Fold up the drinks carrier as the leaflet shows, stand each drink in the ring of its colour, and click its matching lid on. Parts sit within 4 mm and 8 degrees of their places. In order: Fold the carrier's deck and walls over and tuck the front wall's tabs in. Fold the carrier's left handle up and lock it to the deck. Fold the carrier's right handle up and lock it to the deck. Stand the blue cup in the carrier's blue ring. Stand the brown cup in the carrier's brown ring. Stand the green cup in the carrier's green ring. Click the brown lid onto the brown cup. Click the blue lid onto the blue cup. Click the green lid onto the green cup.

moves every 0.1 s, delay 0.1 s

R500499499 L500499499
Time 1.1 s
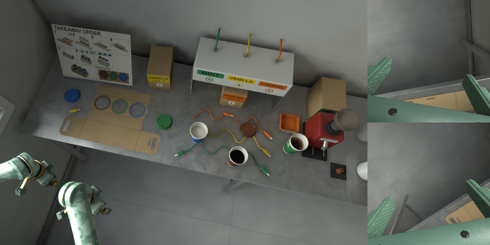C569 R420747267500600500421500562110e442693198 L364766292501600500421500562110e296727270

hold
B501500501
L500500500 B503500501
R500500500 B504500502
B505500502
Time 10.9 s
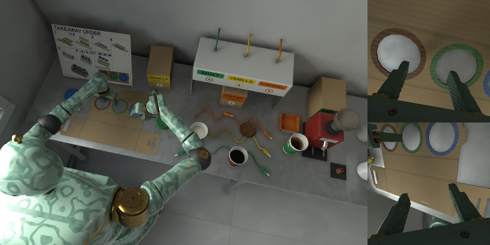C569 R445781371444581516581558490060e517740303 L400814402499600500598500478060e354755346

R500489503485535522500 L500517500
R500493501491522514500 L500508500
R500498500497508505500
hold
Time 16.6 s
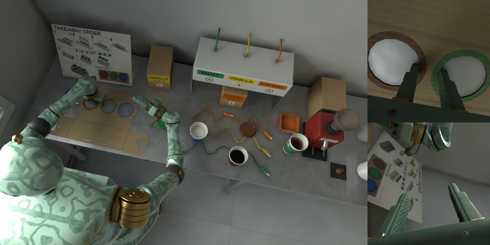C569 R441776393415481549488417446060e490773295 L384817403501600501597499478030e339759345

L499479498509500498500
L499472496513500497500
L499467494516500496500
L499464492517500496500e472508487
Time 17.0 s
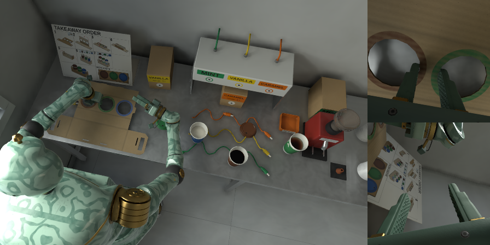C569 R441776393415481549488417446060e490773296 L383806402505598519598499478030e329762341

L498463489518501496500e474508486
L498464487518500495500
L497468486516500496500
L497473486514500497500
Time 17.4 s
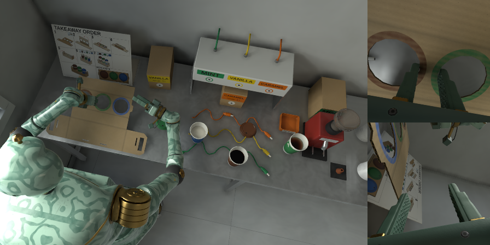C569 R441776393415481549488417446060e490773295 L382791396511589544598499478030e318765335

L498480489511500497500
L499487493507500498500
L499494496503500499500
hold
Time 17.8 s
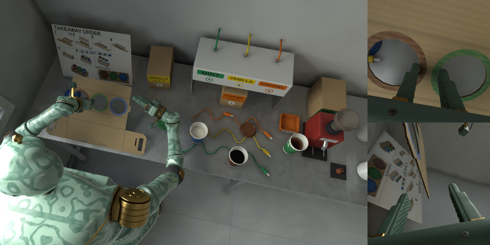C569 R441776393415481549488417446060e490773295 L381785393513583554598499478030e314765332

hold
hold
R487497507
R475494514
R469492518
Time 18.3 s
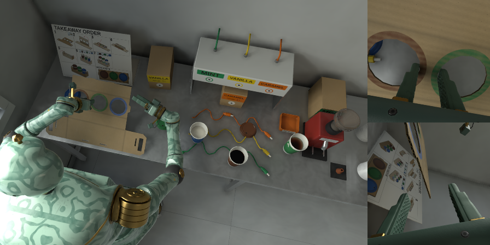C569 R439776394415481549488417446060e489773297 L381785393513583554598499478030e314765332

R472493517
R482495510
hold
hold
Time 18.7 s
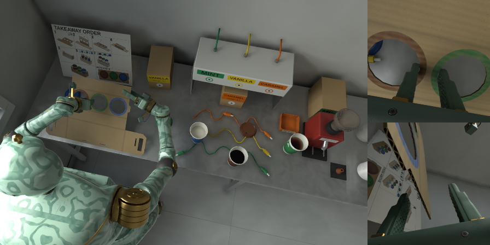C569 R428773401415481549488417446060e482772303 L381785393513583554598499478030e314765332

R501500499500500500460
R500500499500500500460
R500499500500500500460
R500499500500500500469
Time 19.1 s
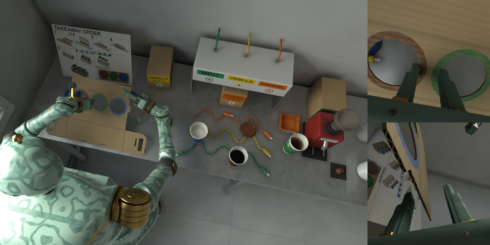C569 R428773401415481549488417446020e482772303 L381785393513583554598499478030e314765332

hold
hold
hold
hold
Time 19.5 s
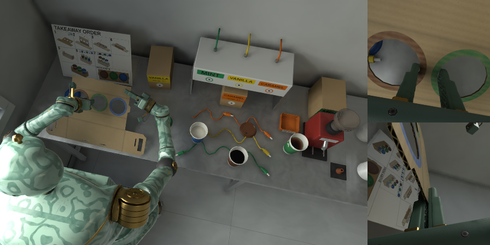C569 R428773401415481549487417446002e483772303 L381785393513583554597499478030e314765332

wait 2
R500498498
hold
L500500500500500500500
L500500500
hold
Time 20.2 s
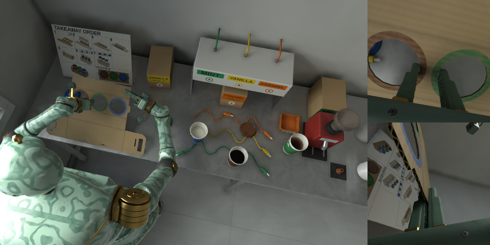C569 R428773401415481549487417446002e483772303 L381785393514583554597499477030e313765332

L500500500500500500526
L500500500500500501500
hold
hold
L499497498500499500538
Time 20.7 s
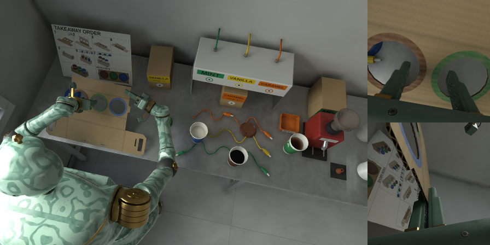C569 R428773401415481549488417446002e483772303 L381785393513583554597500477056e314765332

L496484488499498499500
L490473479497495497500
L479477475489486490500
L469489476481476482500
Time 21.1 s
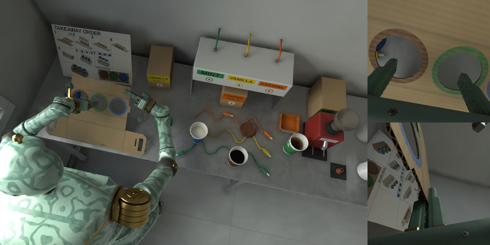C569 R428773401415481549488417446002e483772303 L378778387513584552598495483094e310763332

L463496477477471478500
L462497477475469478500
L462500477474468479500e459484477
L462506478473468481500e462486471
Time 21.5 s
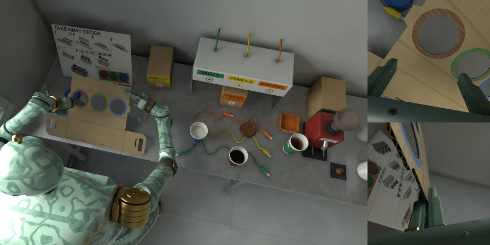C569 R428773401415481549488417446002e483772303 L365776379522592533592469524094e298759327

L462515479472468484500e466486470
L463521480470468488500e470486472
L464524481470469490500e475486474
L466525483471470491500e480488475
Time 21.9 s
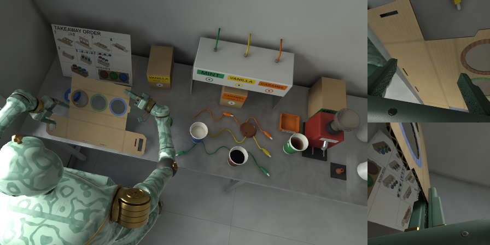C569 R428773401415481549488417446002e483772303 L349782370536593508560470574094e284754314

L471525486476475492500
L478524489481481494500
L488527493489490497500
R500499499502500500500 L496529498
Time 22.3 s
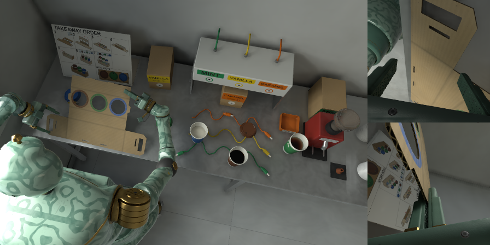C569 R428773401415481549488417446002e483771303 L336794363549587489523499597094e278751304

R499495495508500498500 L501524502
R498491490514500497500 L502518506500500501500
R496489484520500496500 L502516507
R495489479523499495500 L501518507
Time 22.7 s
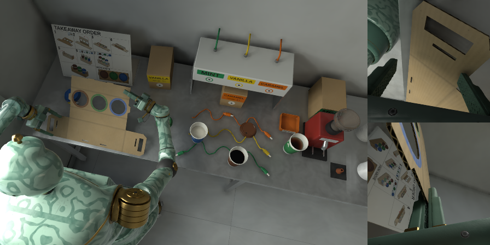C569 R427771398414478546484426434002e483773301 L337804365549586489523500597094e282757305

R493491474525499495500 L501519506e512514501
R493494470526498496500 L500519505e512514501
R492497467526498496500 L500518503
R492499467524498496500 L500518502
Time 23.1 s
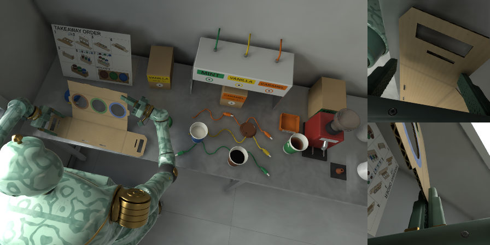C569 R425768389412471538478453415002e483776296 L337810367549586489523500597094e285761305

R493501473519498497500 L499516501
R495501479515498498500 L499513500
R494497474519499497500 L499508500
R492495465526499495500e501507484
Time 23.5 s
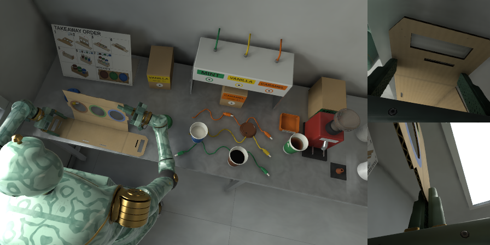C569 R422769377410467528477481405002e483778291 L337816368549586489523500597094e288764305

R490498460530499493500e502507483
R490502459532498492500
R490506461533498492500
R491511464534499492500
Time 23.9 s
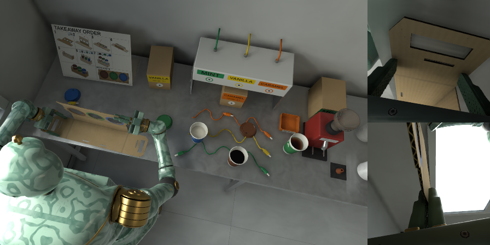C569 R418768359406467513477529407002e486781281 L338816368549586489523500597094e288764306

R492516468535499491500
R493520471535498491500
R494522475535498491500
R495522479535499491500
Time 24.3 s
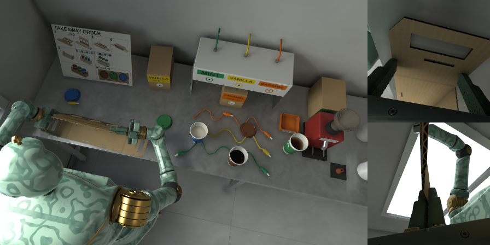C569 R415774345403477498484573433002e489781277 L338816368549586489523500597094e288764306

R497521483534499491500
R498521488534499491500
R499520491534499491500e505497501
R499520493533499492500 L499506499
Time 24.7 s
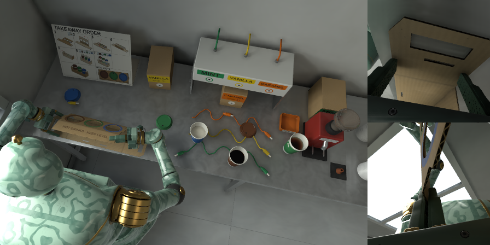C569 R413781338401489490493595470002e492780276 L338816368549586489522500597094e288764306

R500520495531499492500
R500519497530500492500
R501517499530500492500
R501516500529500493500
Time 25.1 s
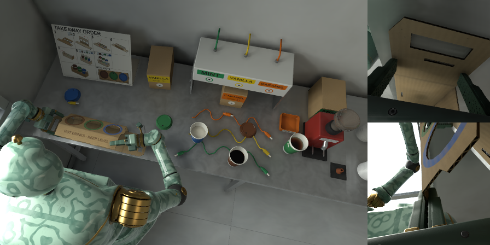C569 R413790335401507489505598520002e494779275 L338816368549586489522500598094e288764306

R501515501527500493500
R501514502526500494500
R501514503526500494500
R502513504525500494500
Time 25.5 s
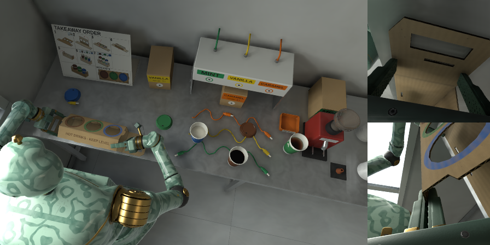C569 R413796335402520494513582556002e496779273 L338816368549586489522500598094e288764306

R502512504524500494500
R502512505525500494500e499502492
R502512505525500494500
R502512505525500495500
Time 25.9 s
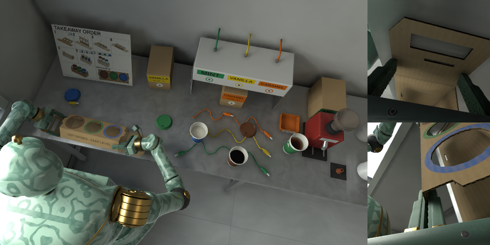C569 R413801336404529502519556581002e496779270 L338816368550586489522500598094e288764306

R502511506526500495500
R502511507527500494500
R502510508528500494500
R502509508527500495500
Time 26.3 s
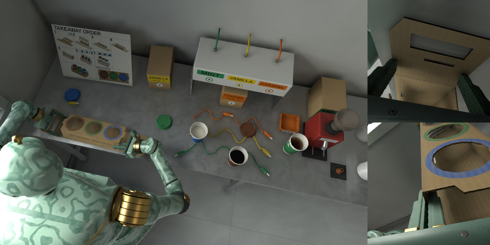C569 R413806338407534514522521595002e496780266 L338816368549586489522500598094e288764306

R502505505517500497500
R501502502507500500500
hold
hold
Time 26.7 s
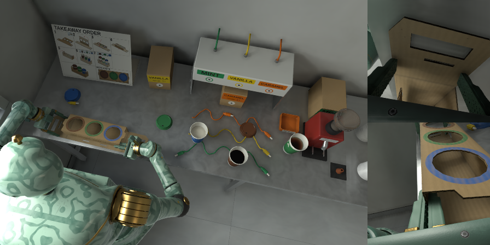C569 R414808339409535521523500597002e496780264 L338816368550586489522500598094e288764306

R500500499
R500502497
R500509497
R500515499
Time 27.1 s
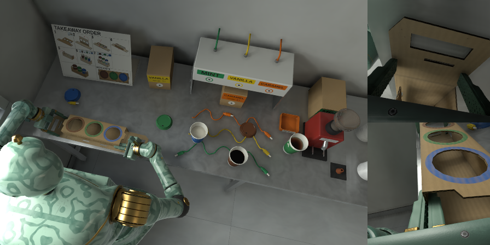C569 R413809339409535521523500597002e496780263 L338816368550586489522500598094e288764306

R500514501
R501509501
hold
hold
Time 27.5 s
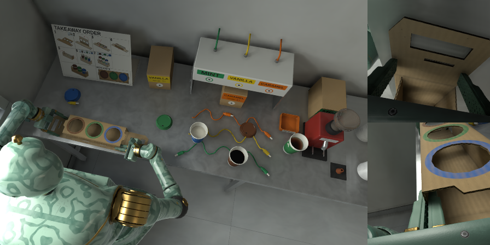C569 R413813338409535522523499597002e495781263 L338816368550586489522500598094e288764306

R501505501
hold
R501506501
R501505501 L498503499500501501490
R501502501 L495489501
R502499500 L491474503
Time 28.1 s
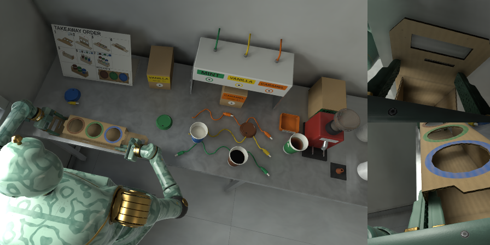C569 R413813338408534521522499597002e495781263 L336815368549586489523500597084e287763306

R509497498 L487470505
R518494495 L485480505
R527491493 L489490503
R530488492e517490487
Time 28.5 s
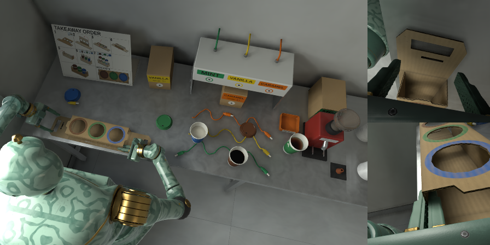C569 R421811337408534521522500597002e500778260 L331806370549587489523500597084e282756307

R526485493
R519483495
R511481498
R504482499
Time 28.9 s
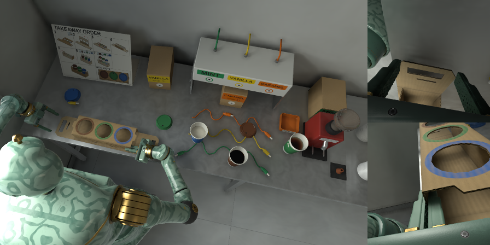C569 R429804335408534521522500597002e506774257 L331806370549587489523500597084e282756307

R500487500
R499492500 L500500500
hold
R500498500
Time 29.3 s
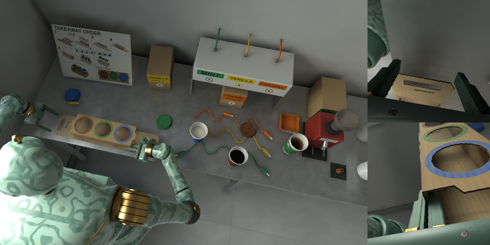C569 R429800335408534521522500597002e507773257 L331806370549587489523500597084e282756307

hold
hold
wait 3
R500501500
hold
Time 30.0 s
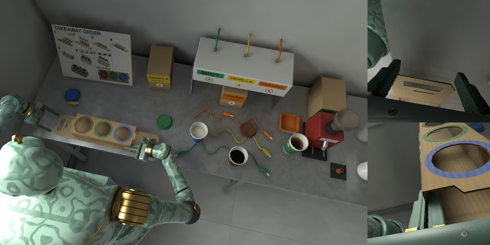C569 R429800335408534521522500597002e507773257 L331806370549587489523500597084e282756307

hold
hold
L506508498
L513515496
L518514495e511515498
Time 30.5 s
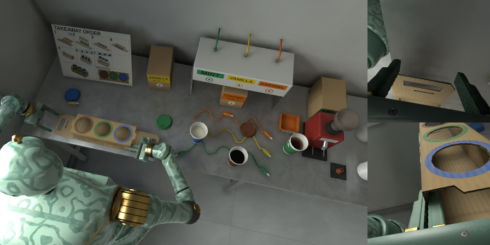C569 R429800335408534521522500597002e507773257 L332807370549587489523500597084e283757307

R500500500 L519508495e510512499
R500505500 L513498496
R496511500 L510491496
R493517500 L510491496
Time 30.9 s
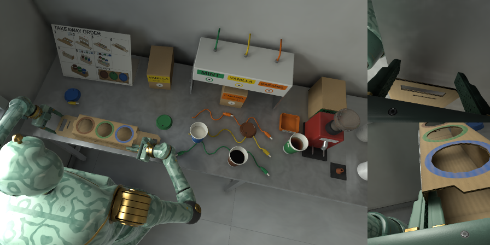C569 R431802335409536521522500598002e508773257 L337810368548587489523500597085e285760307

R493518500 L514493496
R495518501 L517495496
R497517500 L518495495
R497513500 L521493494
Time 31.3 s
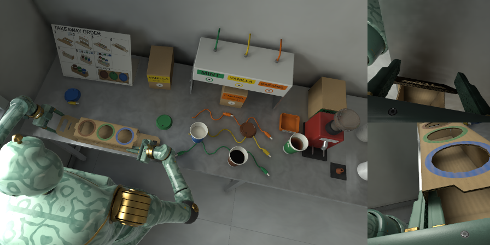C569 R430810335408535520522500598002e504775258 L343807367548587489523500597084e286760308

R498509500 L523491494
R497506501 L525493493
L527497492
R499502500 L523496494e509508503
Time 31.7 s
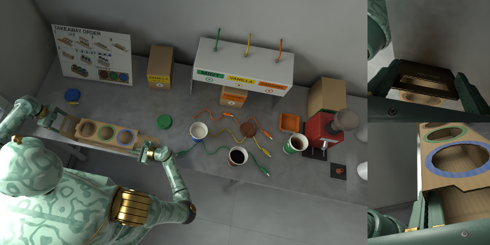C569 R429813335408533521522500598002e503776257 L350804365548587488523501597084e287761310

L520497495
L519499496
L516500496
L514501496
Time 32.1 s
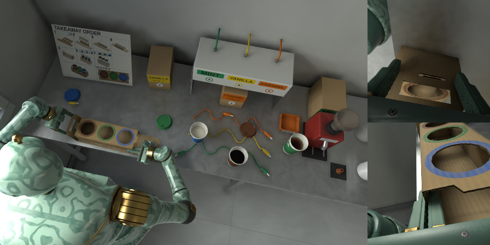C569 R429813335408533521523500597002e503776257 L360803363548587489523500597084e291764311

L512501497
L513501497
R496502499 L514501496
hold
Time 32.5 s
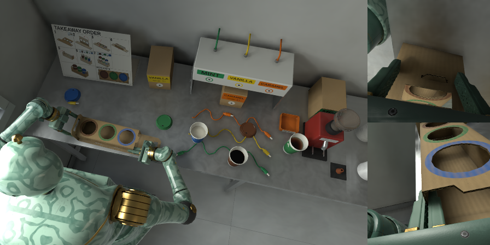C569 R431813335408533522523499597002e504776257 L363803362547588489524500597084e293765313

hold
L509500497499499497500
hold
L507500497
R491501499 L500499499
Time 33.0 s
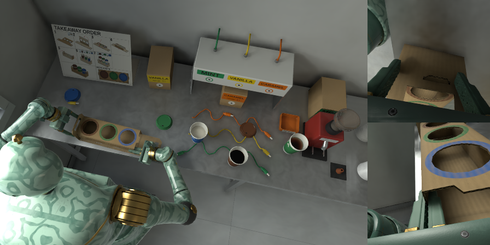C569 R432813335408533523524499597002e504776256 L364803362546588489524500597084e293765313

R491500499499498499514 L492495501499498498466
L487481501500499502500e488488502
L486464499502499507500e485477511
L496452492504500515500e488467526
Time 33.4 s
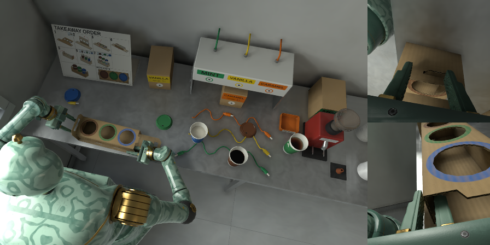C569 R429813335408534521522500597016e503776257 L359795362543590490523500597050e288759314

L507451485505500522500e500463542
L523467478505499524500e520473551
R504499500 L536487474505499523500e540484554
R518494496500500499500 L535509478504500518500
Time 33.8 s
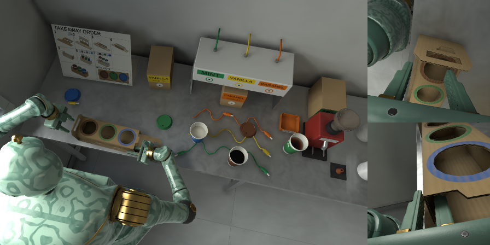C569 R430813335408534521522500598016e503776258 L368782354512599497523500597050e295748334

R534489493499500497540 L527527484503501513500
R545488495497500488540 L515540490502500507500
R552491499495500478540e536467502 L505545496501500502500e510534480
R555493503493499470528e536462510 L499546499e503535471
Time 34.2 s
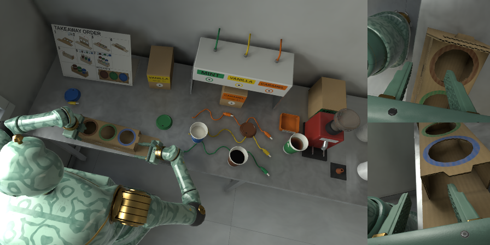C569 R448809333416550519522500597070e516765256 L376797349499600500523500597050e306757336

R556494505492500467500 L499541499e502529473
R554495505492500468500 L499525500
R547495504493500473500 L499509500500500500460
R529496503496500483500 L499501500500500500460
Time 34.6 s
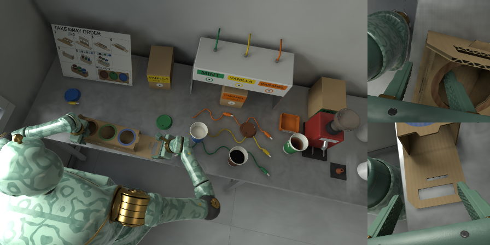C569 R470806336446584512522500597085e527751263 L376808349500600500523500597039e307764329

L499499500500500500461
hold
hold
hold
hold
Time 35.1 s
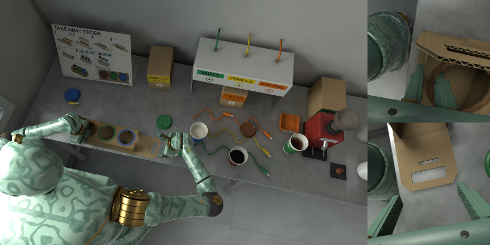C569 R473806336451587511522500598085e528750264 L376808349499600500523500597017e307764329

hold
L501492500
L501484500
R501499499 L500476500
R502500499 L500473499
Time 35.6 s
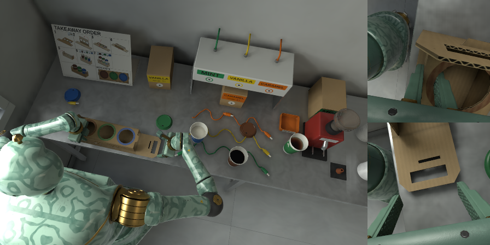C569 R473806336451587511522500598085e528750264 L376804350499600500523500597017e307762331

R502500499 L500477499
R501502499 L500484500
R496509501 L500492500
R489516502
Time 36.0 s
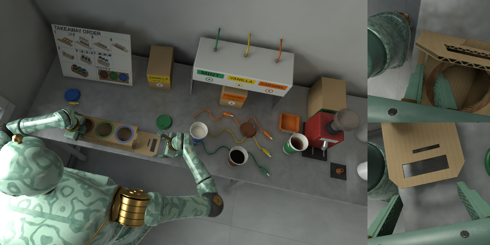C569 R473808336451586511522500598085e527750264 L376795349499600500523500597017e306755337

R485514504 L500499500500500499500
R484508504 L500500500
R489499502 L500506499
R494491500 L501512499e502512490
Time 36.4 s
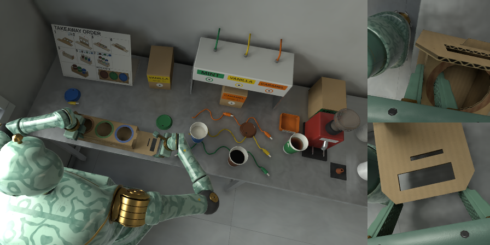C569 R468812338451587511522500597085e525754266 L375795350499600500523500597017e306755337

R493490500 L502517499
R489492501 L501520499
R485494502 L501520499
R482494504 L501518500
